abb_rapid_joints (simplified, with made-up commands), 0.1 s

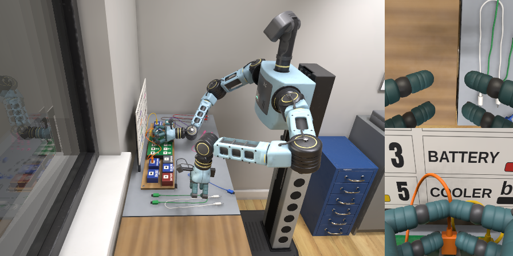R joints 54 29 -101 76 -45 -62 -145, 645 -144 87, 100 1 -4, 1 -100 3, 0, tips 19 -4 107, 19 6 107, -19 13 107, -19 -12 107. L joints 61 81 -72 111 -101 76 -59, 437 379 134, 12 0 -99, 0 -100 0, 27, tips 19 21 109, 19 -21 109, -19 -21 109, -19 21 109. Torso joints 738. Base. Camera 524 1174 854, -7 -87 -48, -100 6 4
T_ROB_R: MoveAbsJ [54.0,29.0,-100.9,75.7,-44.7,-62.1,-144.9], v10, fine, tool0;
T_ROB_R: g_MoveTo 0.0;
T_ROB_R: Set_thumb [18.6,-4.1,106.8];
T_ROB_R: Set_index [18.6,5.7,106.9];
T_ROB_R: Set_middle [-18.6,12.9,106.8];
T_ROB_R: Set_ring [-18.6,-12.5,106.9];
T_ROB_L: MoveAbsJ [60.7,81.5,-71.6,111.2,-101.3,75.5,-59.5], v10, fine, tool0;
T_ROB_L: g_MoveTo 26.5;
T_ROB_L: Set_thumb [18.6,21.4,108.8];
T_ROB_L: Set_index [18.6,-21.3,109.3];
T_ROB_L: Set_middle [-18.6,-21.5,109.1];
T_ROB_L: Set_ring [-18.6,21.0,109.1];
Set_torso [738.3];
Set_base [0.0,0.0,0.0];

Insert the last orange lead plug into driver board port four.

T_ROB_R: MoveAbsJ [53.6,28.4,-101.0,74.5,-45.1,-61.8,-144.1], v50, fine, tool0;
T_ROB_R: Set_thumb [18.6,6.4,97.6];
T_ROB_R: Set_index [18.6,-10.3,91.5];
T_ROB_R: Set_middle [-18.6,-4.1,92.0];
T_ROB_R: Set_ring [-18.6,4.5,92.1];
T_ROB_L: MoveAbsJ [60.8,81.2,-71.6,110.9,-101.4,75.6,-59.5], v20, fine, tool0;
T_ROB_L: g_MoveTo 26.8;
T_ROB_L: Set_thumb [18.6,21.5,108.9];
T_ROB_L: Set_index [18.6,-21.5,109.4];
T_ROB_L: Set_ring [-18.6,21.5,109.5];
